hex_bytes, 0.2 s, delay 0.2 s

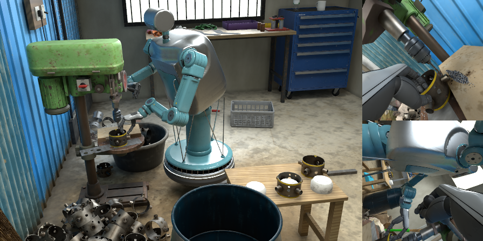R -318 690 2091, -3 51 -86, 60 -68 -42, 0, tips 14 52 119, 23 45 124, 4 48 125. L -356 826 1856, -35 92 -15, 86 38 35, 17, tips 15 -31 124, 22 -62 126, 4 -63 125. Base. Camera 897, -1 38 92, 100 4 0

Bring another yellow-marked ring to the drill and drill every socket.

800800800800800800FFF80080080080080080080080080073A7E781C7FE9A2BE1D59800800800800800800800800800800800800
